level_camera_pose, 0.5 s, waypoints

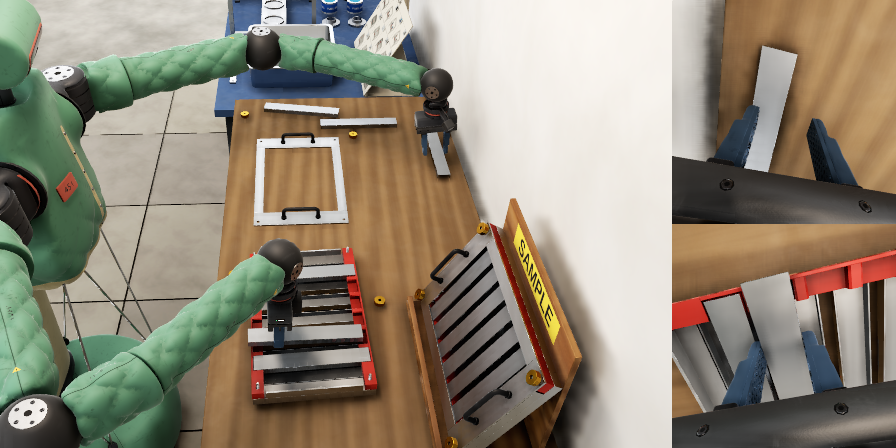R -100 1090 900, -5 100 -1, -11 0 99, 35. L 303 1093 1583, 10 100 1, -99 10 -6, 47. Base. Camera 1154, 1 66 75, 100 -2 0
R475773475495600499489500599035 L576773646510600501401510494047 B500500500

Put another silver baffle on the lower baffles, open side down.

R477775475496600500489500599027 L579774647510600501401510494047
